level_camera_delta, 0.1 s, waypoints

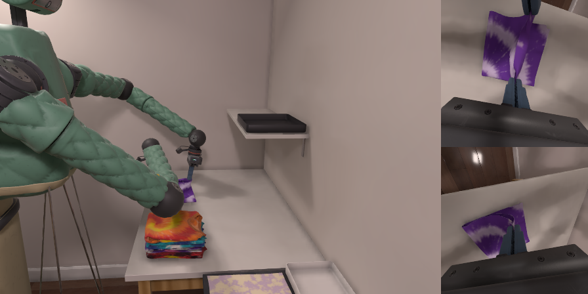R -286 601 1491, 14 92 37, -19 -34 92, 3. L -149 599 1522, -19 97 -13, -20 9 98, 2. Base. Camera 1472, 1 27 96, 100 -2 0

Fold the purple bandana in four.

R494533531505500500497 L494532532500500500502 B500499500
